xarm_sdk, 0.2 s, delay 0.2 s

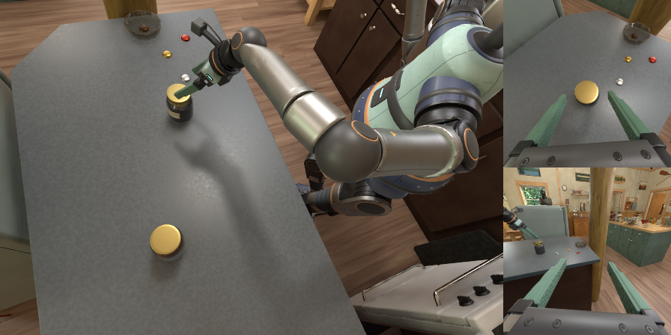R 366 -334 1149, 89 43 -17, 42 -91 -9, 80. L 618 231 1069, 59 0 -80, 0 -100 0, 80. Camera 373 647 1633, 1 -44 -90, -91 -38 17
right.set_servo_cartesian([365.5, -334.4, 1148.8, -152.6, -78.7, -2.3])
right.set_gripper_position(850)
left.set_servo_cartesian([617.6, 231.1, 1069.5, 179.8, -36.4, 0.1])
left.set_gripper_position(850)

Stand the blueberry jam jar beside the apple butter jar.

left.set_servo_cartesian([630.5, 238.3, 1040.4, 179.6, -37.5, -5.0])
